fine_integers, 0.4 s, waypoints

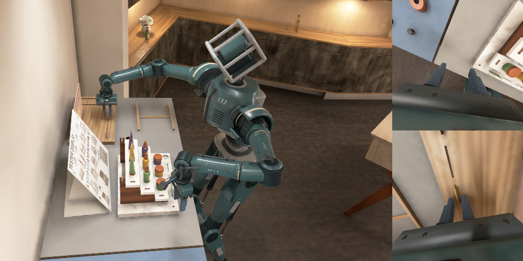R 502 -508 36, -1 0 -100, 97 -25 -1, 18. L 418 342 149, 0 0 -100, 0 -100 0, 54. Base. Camera 860 1216 1188, -39 -72 -58, -91 41 10
50218,-50820,3639,-24745,-19187,124,1796,41842,34232,14893,-31412,51,-30,5412,0,0,0

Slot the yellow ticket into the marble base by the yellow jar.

50156,-50802,1698,-24810,-19101,121,1796,41867,34231,14875,-31411,52,-29,5411,-2,0,-2
